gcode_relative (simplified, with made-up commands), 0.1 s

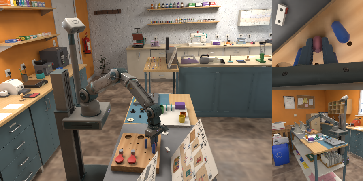R 565 -396 58, -1 0 -100, -61 -79 0, 16. Base. Camera 592 -1513 814, -10 94 -34, 99 9 -4

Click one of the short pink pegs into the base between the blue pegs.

G91 G1 X-0.1 Y0.5 Z0.1 A0.1 B0.2 C0.0 S27.0
